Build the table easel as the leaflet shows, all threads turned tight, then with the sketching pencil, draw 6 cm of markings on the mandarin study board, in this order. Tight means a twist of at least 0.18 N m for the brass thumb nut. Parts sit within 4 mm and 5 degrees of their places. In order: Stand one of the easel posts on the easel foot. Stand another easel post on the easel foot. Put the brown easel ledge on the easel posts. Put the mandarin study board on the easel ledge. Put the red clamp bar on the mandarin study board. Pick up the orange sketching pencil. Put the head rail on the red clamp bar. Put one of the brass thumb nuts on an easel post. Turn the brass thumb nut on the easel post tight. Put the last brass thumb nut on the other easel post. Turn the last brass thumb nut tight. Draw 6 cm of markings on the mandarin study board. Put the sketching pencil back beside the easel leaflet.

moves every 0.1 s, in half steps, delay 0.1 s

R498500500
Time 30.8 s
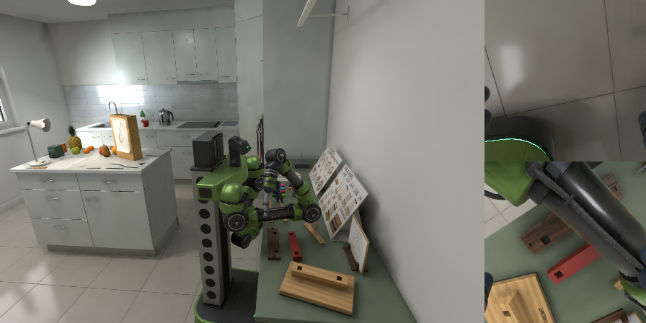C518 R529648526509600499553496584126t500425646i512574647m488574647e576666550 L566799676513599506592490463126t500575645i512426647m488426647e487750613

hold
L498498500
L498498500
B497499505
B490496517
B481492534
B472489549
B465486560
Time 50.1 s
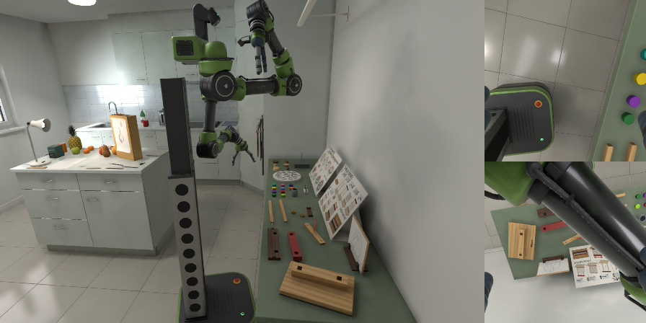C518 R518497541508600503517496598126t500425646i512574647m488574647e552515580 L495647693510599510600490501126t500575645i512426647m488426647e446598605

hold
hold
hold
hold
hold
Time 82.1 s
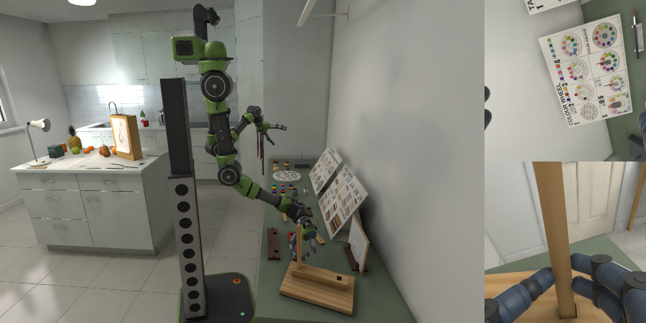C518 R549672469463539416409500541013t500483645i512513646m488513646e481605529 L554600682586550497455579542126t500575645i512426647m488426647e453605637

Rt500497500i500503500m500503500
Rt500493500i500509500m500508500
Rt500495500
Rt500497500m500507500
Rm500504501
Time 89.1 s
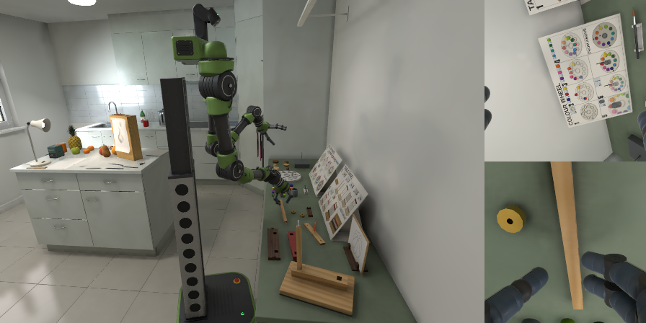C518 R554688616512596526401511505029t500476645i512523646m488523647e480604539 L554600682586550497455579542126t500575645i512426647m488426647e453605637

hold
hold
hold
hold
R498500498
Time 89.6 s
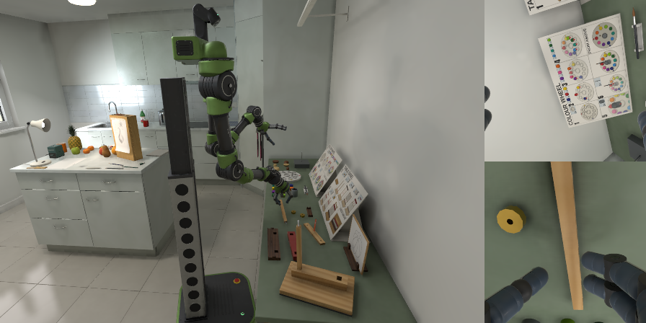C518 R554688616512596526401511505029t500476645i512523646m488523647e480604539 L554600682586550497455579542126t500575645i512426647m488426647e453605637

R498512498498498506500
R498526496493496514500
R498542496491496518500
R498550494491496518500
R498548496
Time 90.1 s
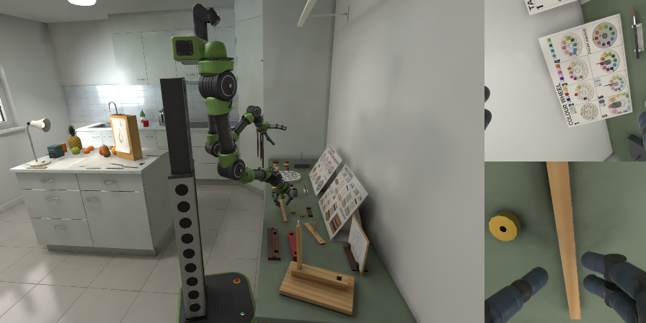C518 R554692615506597524400505503029t500476645i512523646m488523647e483604541 L554600682586550497455579542126t500575645i512426647m488426647e453605637

R498538496
R496522498
hold
R498502498
hold
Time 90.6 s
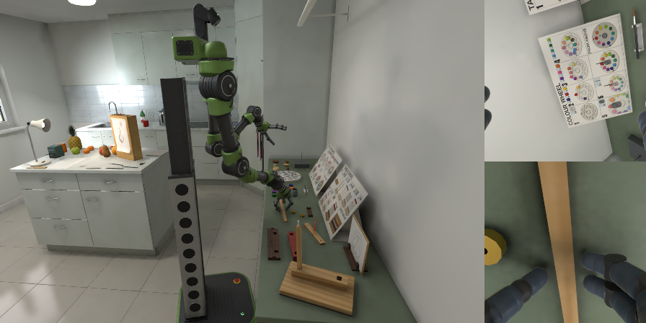C518 R554699615501598521400500502029t500476645i512523646m488523647e486603545 L554600682586550497455579542126t500575645i512426647m488426647e453605637

hold
hold
hold
hold
hold
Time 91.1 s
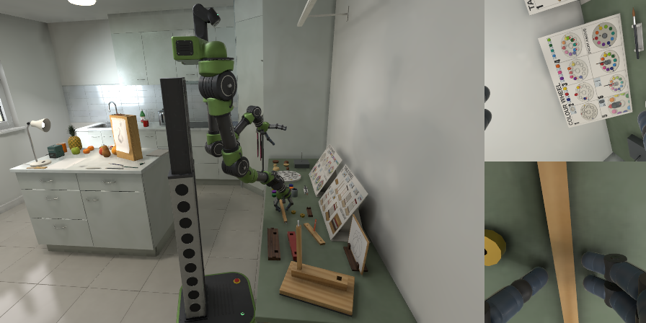C518 R554699615501598521400500502030t500476645i512523646m488523647e486603546 L554601682586550497455579542126t500575645i512426647m488426647e453605637

Rm500499500
Rt500504500i500496500m500495500
hold
Rt500504500i500496500m500495500
R498500500500500500500t500504500i500496500m500495500
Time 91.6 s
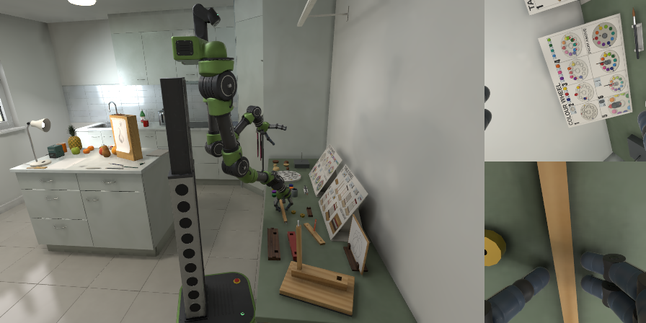C518 R554699615501598521400500502023t500479645i512520646m488519647e486603545 L554600682586550497455579542126t500575645i512426647m488426647e453605637

Rt500504500i500496500m500495500
Rt500504500i500496500m500495500
Rt500504500i500496500m500494500
Rt500504500i500496500m500497499
Rt500499500i500496500m500500499
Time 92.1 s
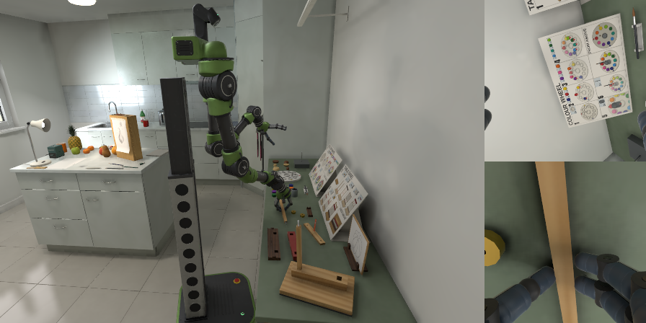C518 R553699615501598521400500502015t500483645i512516646m488514647e487603546 L554600682586550497455579542126t500575645i512426647m488426647e453605637

Ri500496500m500500499
Rt500502499i500499500m500498499
Rt500510496i500495498m500492497
Rt500518493i500491496m500487495
Rt500520491i500487494m500484494
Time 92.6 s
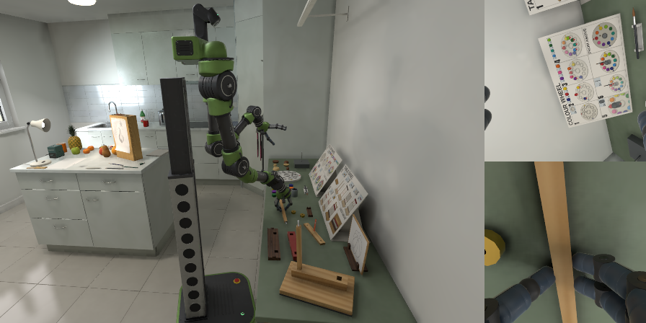C518 R553699615501598521400500502012t500485645i512514646m488514646e487603546 L554600682586550497455579542126t500575645i512426647m488426647e453605637

R500494498t500518492
R498484498i500486494
R498464498502500496500m500484493
R498440498505502490500
R498426498509502486500
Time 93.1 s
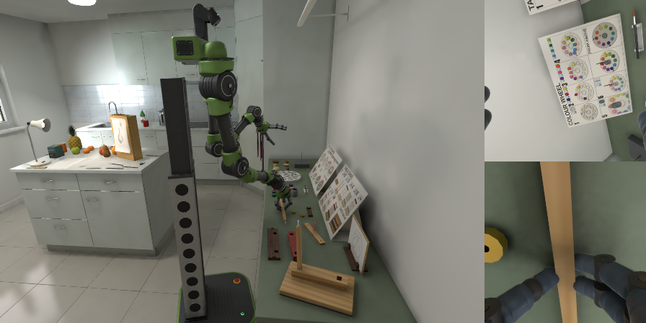C518 R554697615501598521400501502010t500486644i512514646m488514646e485603544 L555601682586550497455579542126t500575645i512426647m488426647e453605637

R496426498509504484500
R496444496507504486500
R498466498
R498486498502500496500
hold
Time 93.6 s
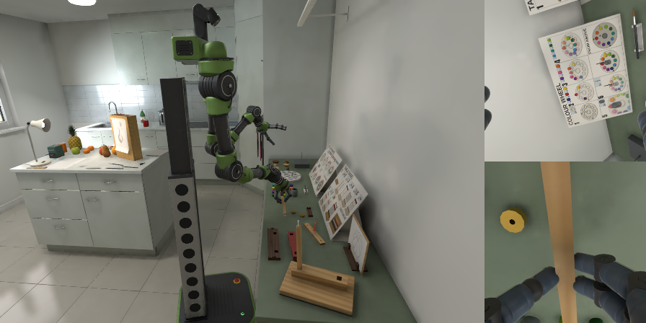C518 R553684614510596526401510505010t500486644i512514646m488513646e479605537 L554600682586550497455579542126t500575645i512426647m488426647e453605637

hold
hold
hold
hold
hold
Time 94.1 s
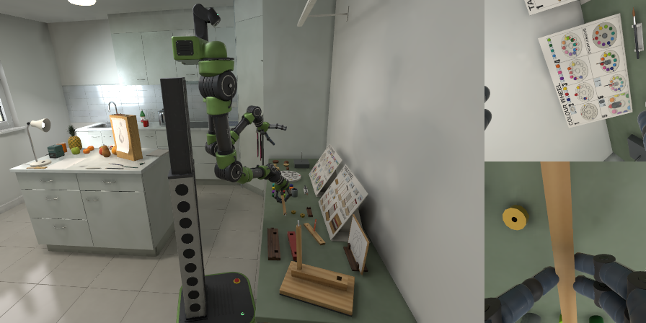C518 R554684614511596526401510504010t500486644i512514646m488513646e479605537 L554600682586550497455579542126t500575645i512426647m488426647e453605637

hold
hold
hold
hold
hold
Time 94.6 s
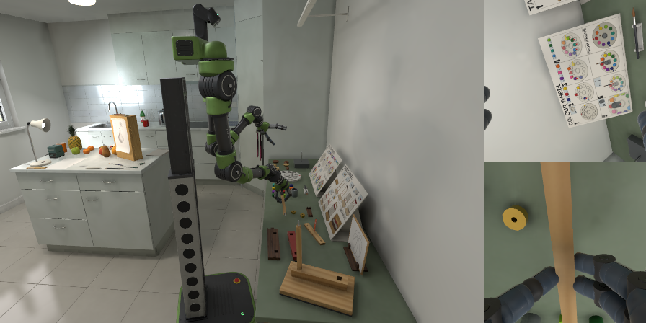C518 R554684614511596526401510504010t500486644i512514646m488513646e479605537 L554600682586550497455579542126t500575645i512426647m488426647e453605637

hold
hold
Rt500516493m500483493
hold
hold
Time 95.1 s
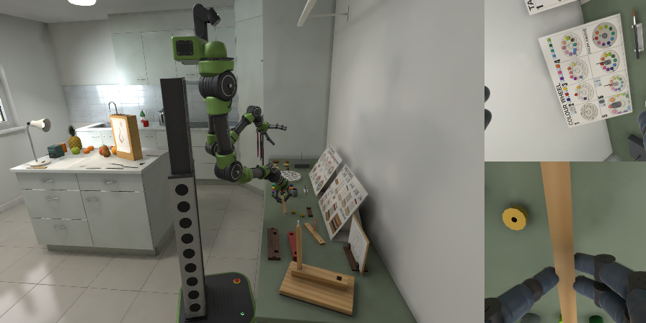C518 R553684614511596526401510504010t500486644i512514646m488513646e479605537 L554600682586550497455579542126t500575645i512426647m488426647e453605637

hold
hold
hold
hold
hold
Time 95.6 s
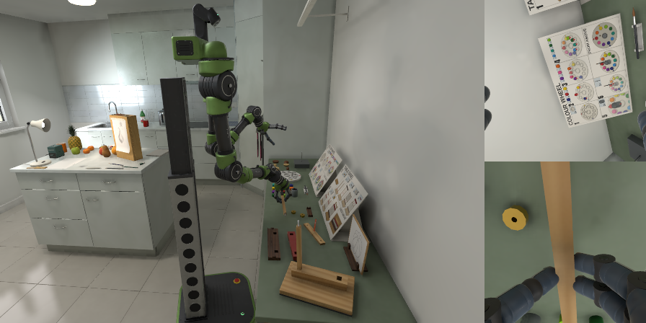C518 R553684614511596526401510504010t500486644i512514646m488513646e479605537 L554600682586550497455579542126t500575645i512426647m488426647e453605637

hold
hold
hold
hold
hold
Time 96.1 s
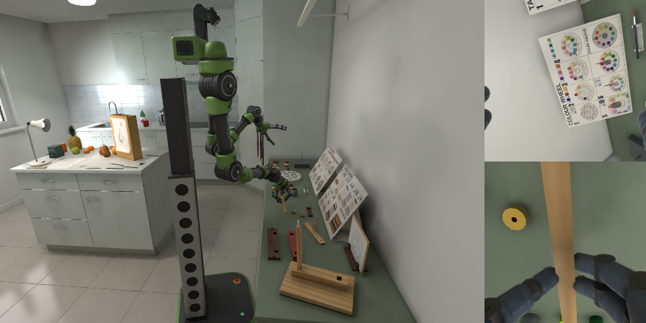C518 R553684614511596526401510504010t500486644i512514646m488513646e479605537 L554600682586550497455579542126t500575645i512426647m488426647e453605637

hold
hold
hold
hold
hold
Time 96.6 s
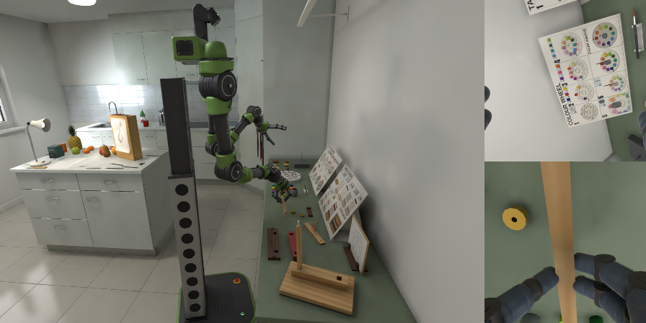C518 R553684614511596526401510504010t500486644i512514646m488513646e479605537 L554600682586550497455579542126t500575645i512426647m488426647e453605637

hold
hold
hold
hold
hold
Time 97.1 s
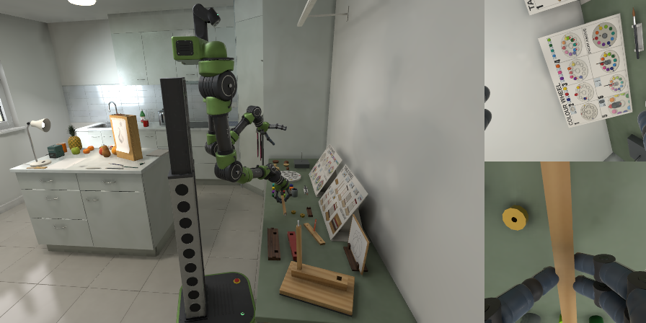C518 R553684614511596526401510504010t500486644i512514646m488513646e479605537 L554600682586550497455579542126t500575645i512426647m488426647e453605637

hold
hold
hold
hold
hold
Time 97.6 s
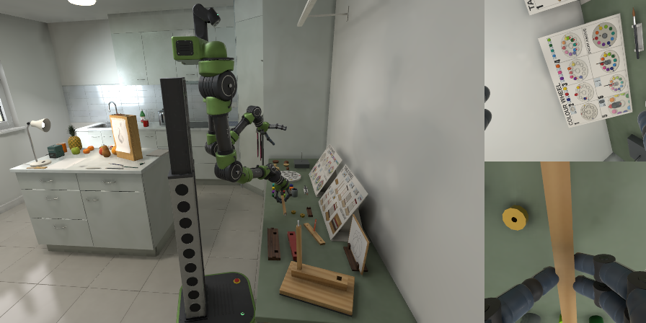C518 R553684614511596526401510504010t500486644i512514646m488513646e479605537 L554600682586550497455579542126t500575645i512426647m488426647e453605637

hold
Rt500515494i500486494m500482492
hold
R500498492
R503496480496502500500
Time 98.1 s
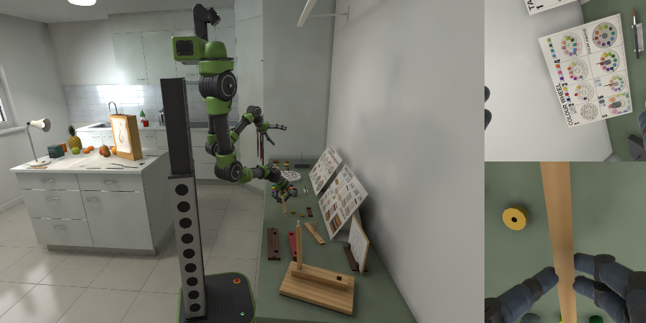C518 R553684614511596526401510504010t500486645i512514646m488513646e479605537 L554600682586550497455579542126t500575645i512426647m488426647e453605637

R506490458494504500500
R512484433488506499500
R515476403484508497500
R521470377480510497500
R524464359476512499500
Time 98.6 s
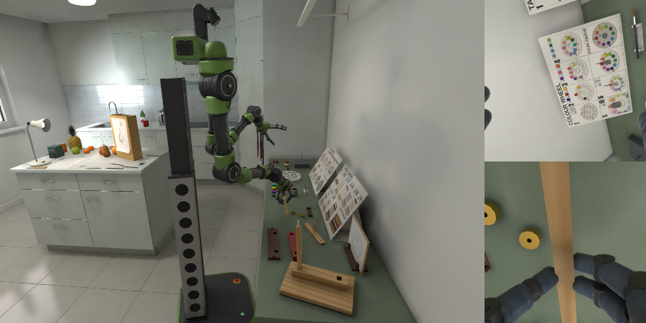C518 R556682605512597521401511507010t500486645i512513646m488513646e476605533 L554601682586550497455579542126t500575645i512426647m488426647e453605637

R526458349472512498500
R528454347470512498500
R529454345470514498500
R529454345468514500500
R529456345468514500500
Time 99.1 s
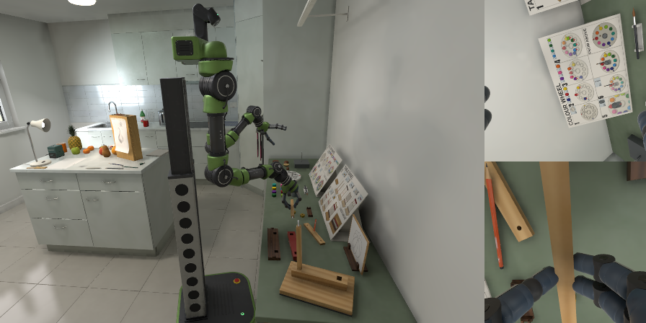C518 R562673571514599499402514514010t500486645i512513646m488513646e466605525 L554600682586550497455579542126t500575645i512426647m488426647e453605637

R527458345468514502500
R525462343468514502500
R525462341466514504500
R525462341466514504500
R525460343464514506500
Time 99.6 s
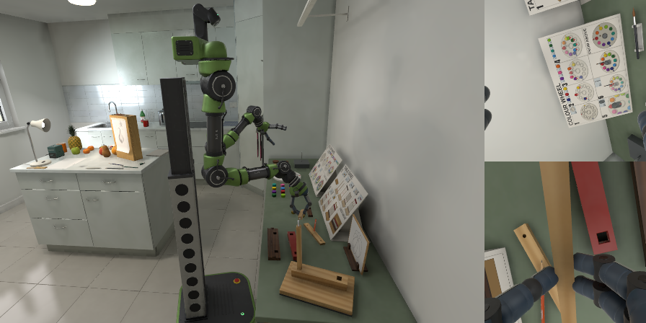C518 R567666542511597479403515519010t500486645i512513646m488513646e464605526 L554600682586550497455579542126t500575645i512426647m488426647e453605637

R527458343463516510500
R529454345461516514500
R531452345461518516500
R532448348459518518500
R534446348459520522500
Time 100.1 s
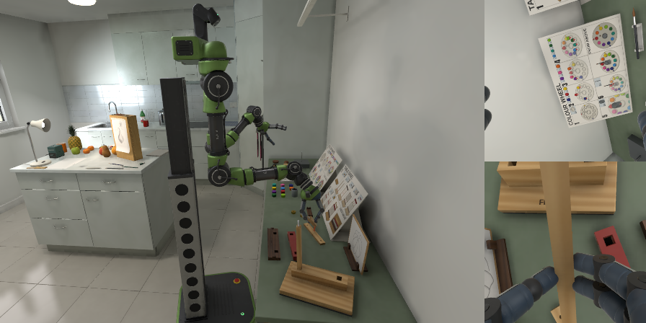C518 R572657509500589455404513526010t500486645i512513646m488513646e470605529 L554600682586550497455579542126t500575645i512426647m488426647e453605637

R534450348457520524500
R533456346455520526500
R531468345452518527500
R528484347452516529500
R524498357454512528500
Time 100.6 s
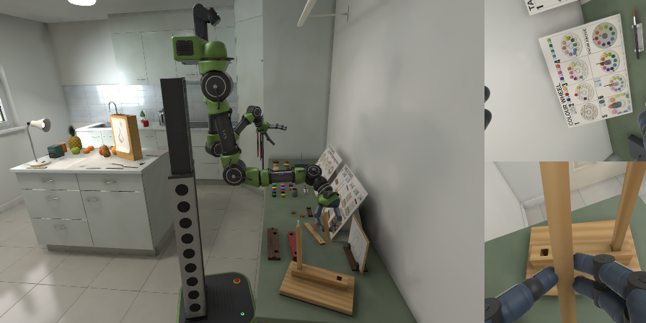C518 R579647474476567430407506537010t500486645i512513646m488513646e493603527 L555600682586550497455579542126t500575645i512426647m488426647e453605637

R519510373459508526500
R514516399467502520500
R508518424475500517500
R503514452483498509500
R501506476492498506500
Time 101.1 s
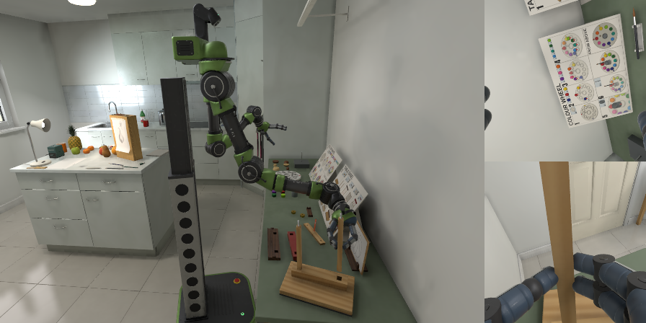C518 R582649452463545418409501541010t500486645i512513646m488513646e505599522 L555600682586550497455579542126t500575645i512426647m488426647e453605637

hold
hold
hold
hold
hold
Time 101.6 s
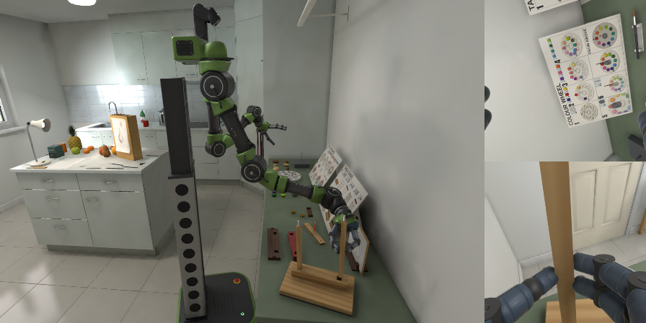C518 R582650448463541417409500541010t500486645i512513646m488513646e508598521 L554600682586550497455579542126t500575645i512426647m488426647e453605636

R498498502
hold
hold
R498498502
hold
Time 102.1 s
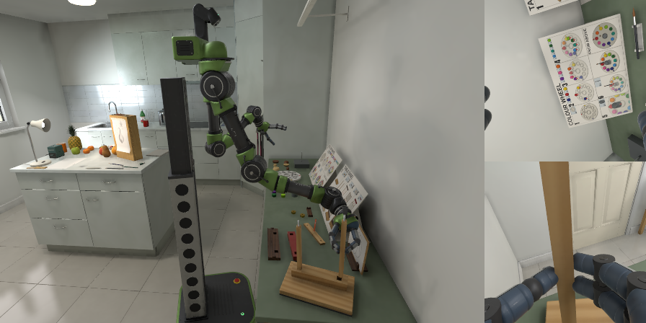C518 R582650449463541417409500541010t500486645i512513646m488513646e508598521 L555600682586550497455579542126t500575645i512426647m488426647e453605637

hold
hold
hold
hold
hold
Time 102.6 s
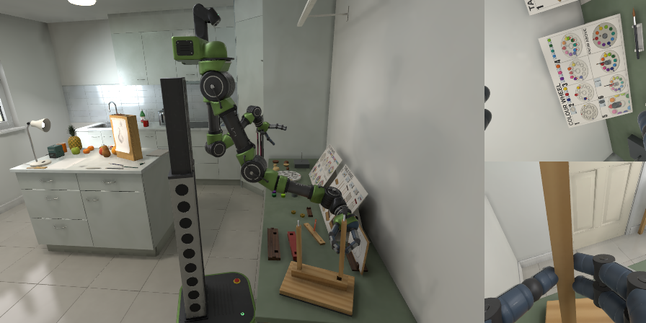C518 R582650449463541417409500541010t500486645i512513646m488513646e508598521 L555600682586550497455579542126t500575645i512426647m488426647e453605637

hold
hold
hold
hold
R498504502
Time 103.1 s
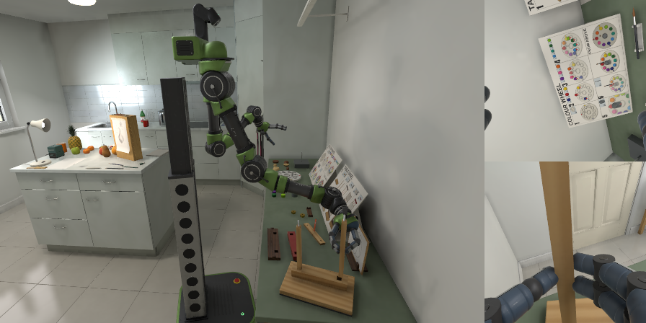C518 R582650449463541417409500541010t500486645i512513646m488513646e508598521 L555600682586550497455579542126t500575645i512426647m488426647e453605637

R498510504502500500500
R498516506
R500520506502498502500
R500520506
R500518504
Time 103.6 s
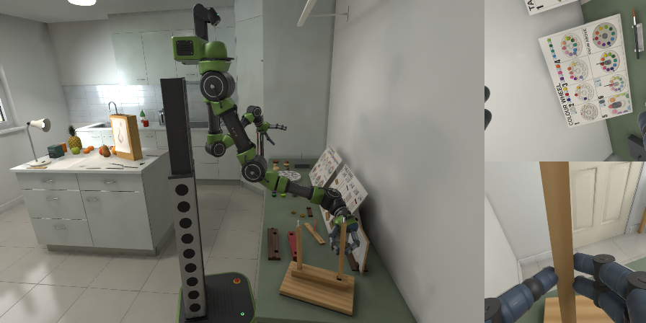C518 R582652449463541417409499540010t500486645i512513646m488513646e508598521 L555600682586550497455579542126t500575645i512426647m488426647e453605637

R498516504
R498516504
R498514504
R500510502
Rt500515494m500482491
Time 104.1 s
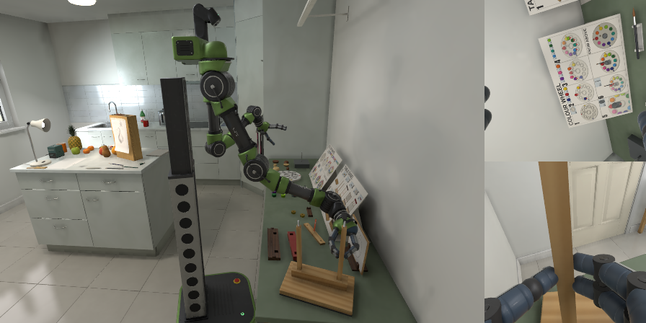C518 R583656450463541417408498540010t500486645i512513646m488513646e510597521 L555600682586550497455579542126t500575645i512426647m488426647e453605637

hold
hold
hold
hold
R498504502
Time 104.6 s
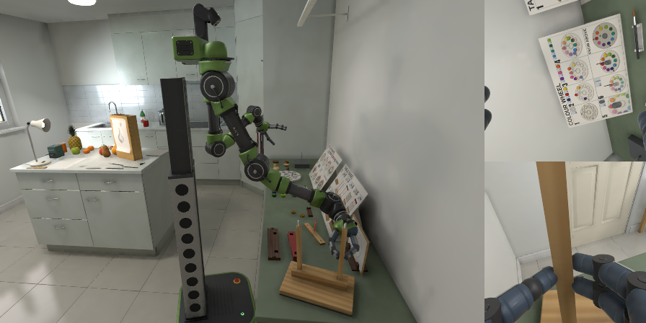C518 R583657450463541417408498540010t500485645i512513645m488512646e511597521 L555600682586550497455579542126t500575645i512426647m488426647e453605636

R498512504
R500522506
R500528506
R500530506
R500528506
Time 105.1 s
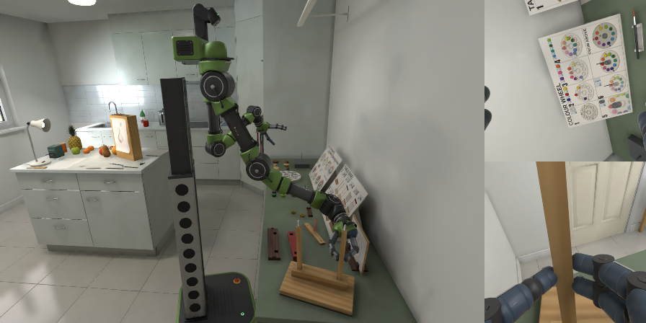C518 R583660451463541417408498540010t500485645i512513645m488512646e513595521 L554600682586550497455579542126t500575645i512426647m488426647e453605637

R500522506
R500516504
R500510504
hold
hold
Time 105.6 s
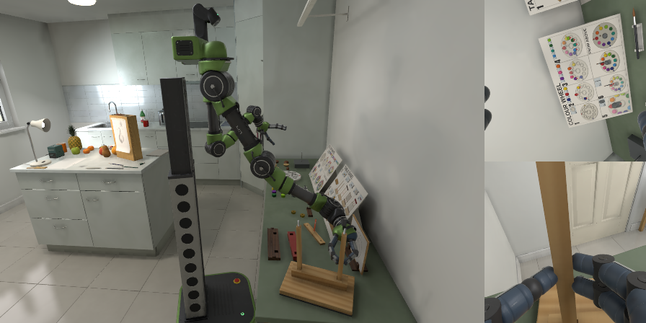C518 R583664452463541416408499540010t500485645i512513645m488512646e518593520 L554600682586550497455579542126t500575645i512426647m488426647e453605636

hold
hold
hold
hold
Rt500510497i500492498m500489496
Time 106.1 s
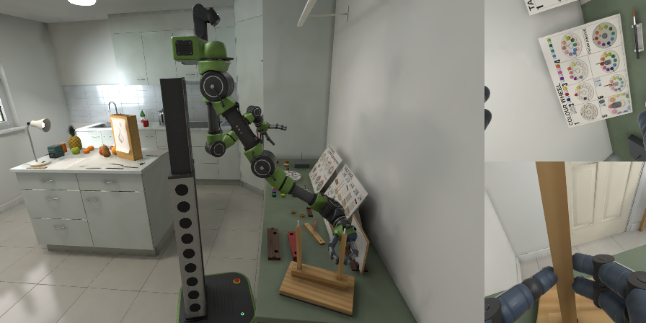C518 R584664452463540416408498540010t500485645i512513645m488512646e518593520 L554600682586550497455579542126t500575645i512426647m488426647e453605637

Rt500502500i500499500m500498500
Rt500499500i500501500m500501500
Rt500498500i500503500m500503500
Rt500497499i500504499m500503499
R496498500t500494500i500506500m500507500
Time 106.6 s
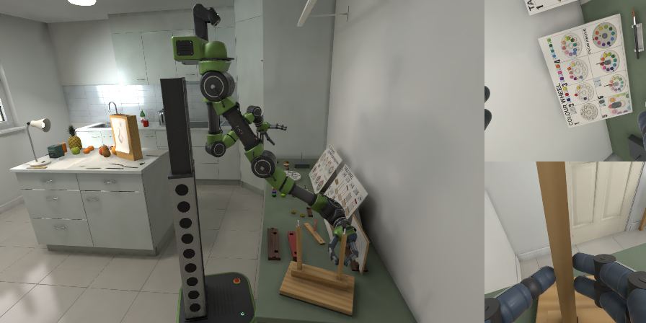C518 R584665452463541417408498540015t500483646i512515646m488515646e518593520 L555600682586550498455579542126t500575645i512426647m488426647e453605637

Rt500494499i500507500m500507500
Rt500495500i500505501
Ri500503501
Ri500502501
R500496504
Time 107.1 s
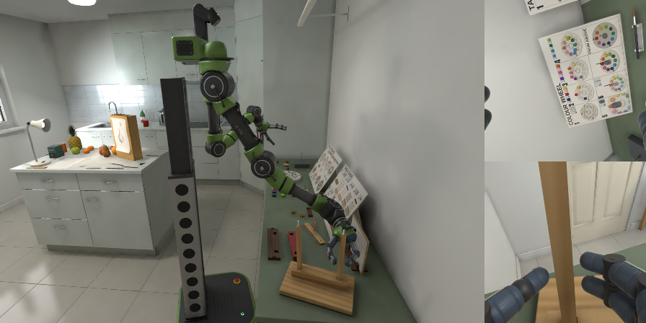C518 R583665452463541417408498540028t500477645i512522646m488522646e518593520 L554600682586550498455579542126t500575645i512426647m488426647e453605636

R503490512
R509482527m500501501
R514470539
R517462547
R519454549
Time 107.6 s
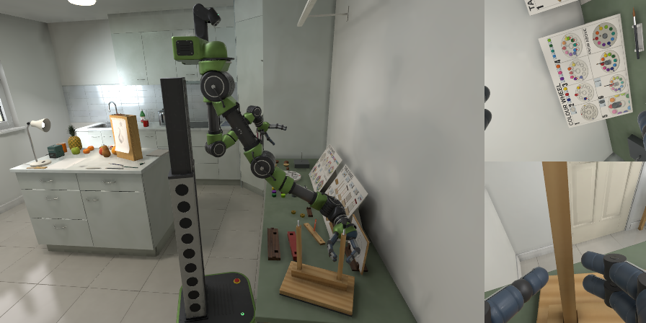C518 R585662456463541417408498540029t500476645i512523647m488523647e517594522 L555600682586550498455579542126t500575645i512426647m488426647e453605636

R516456543
R509470527
R501484512
hold
hold
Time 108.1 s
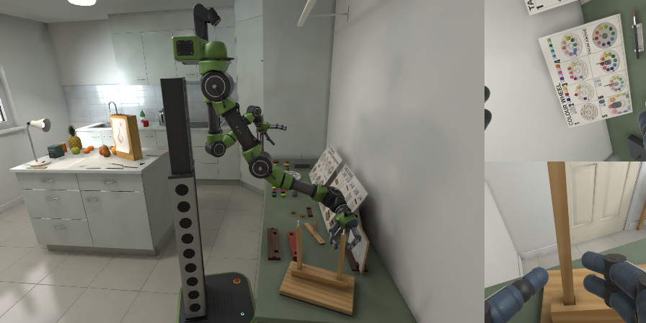C518 R588656463463541417408498540029t500476645i512523647m488523647e515595525 L555600682586550497455579542126t500575645i512426647m488426647e453605636

hold
hold
hold
hold
hold
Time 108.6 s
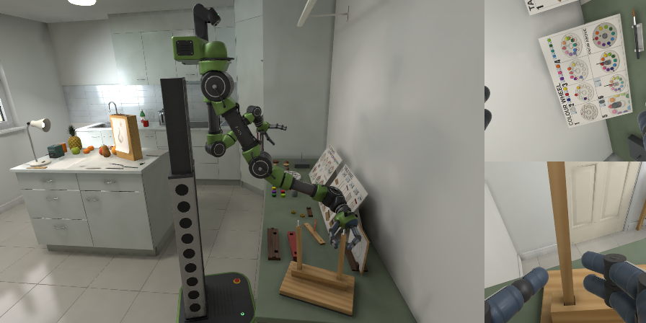C518 R588656463463541417408498540029t500476645i512523647m488523647e515595525 L555600682586550497455579542126t500575645i512426647m488426647e453605636

hold
hold
hold
hold
hold
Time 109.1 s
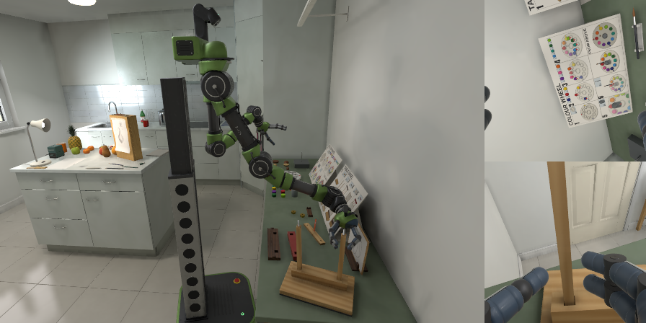C518 R588656463463541417408498540029t500476645i512523647m488523647e515595525 L555600682586550497455579542126t500575645i512426647m488426647e453605636

hold
hold
hold
hold
hold
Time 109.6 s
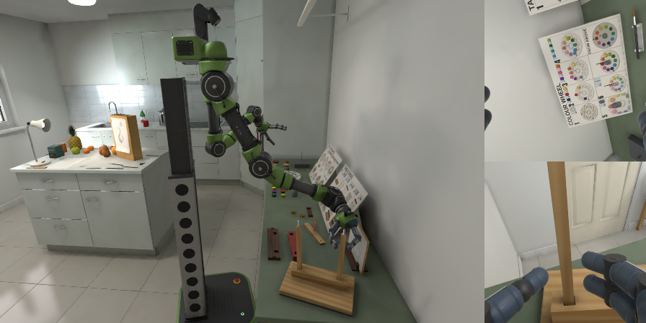C518 R588656463463541417408498540029t500476645i512523647m488523647e515595525 L555600682586550497455579542126t500575645i512426647m488426647e453605636

hold
hold
hold
hold
hold
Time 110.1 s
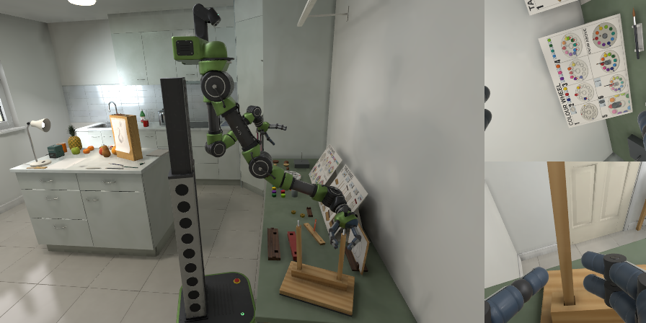C518 R588656463463541417408498540029t500476645i512523647m488523647e515595525 L555600682586550497455579542126t500575645i512426647m488426647e453605636

hold
hold
hold
hold
hold
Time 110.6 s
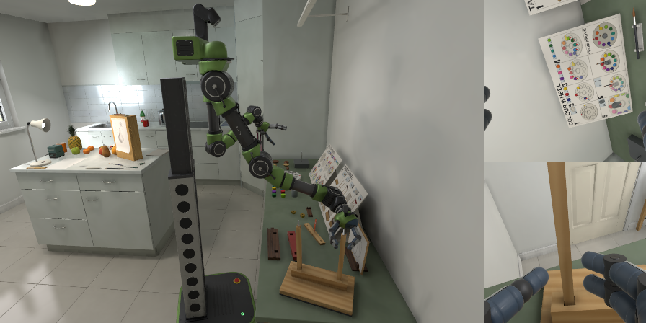C518 R588656463463541417408498540029t500476645i512523647m488523647e515595525 L555600682586550497455579542126t500575645i512426647m488426647e453605636

hold
hold
hold
hold
hold
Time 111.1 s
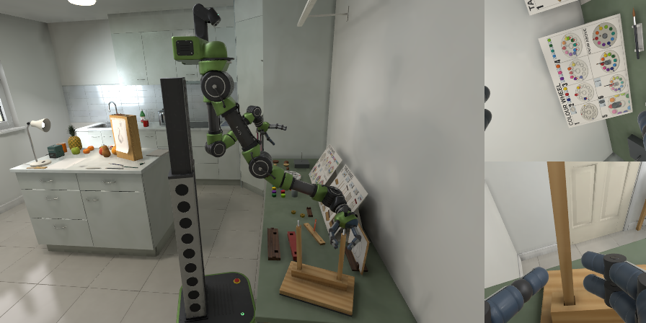C518 R588656463463541417408498540029t500476645i512523647m488523647e515595525 L555600682586550497455579542126t500575645i512426647m488426647e453605636

hold
hold
hold
hold
hold
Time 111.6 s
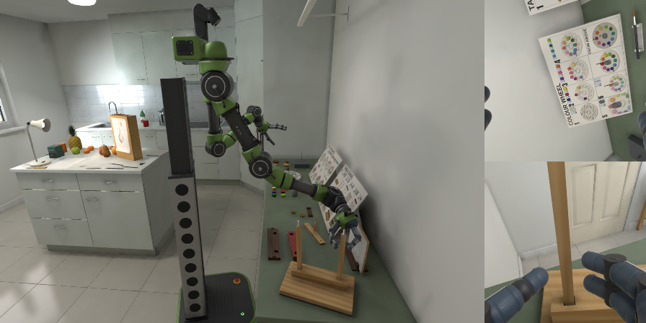C518 R588656463463541417408498540029t500476645i512523647m488523647e515595525 L555600682586550497455579542126t500575645i512426647m488426647e453605636

hold
hold
hold
hold
hold
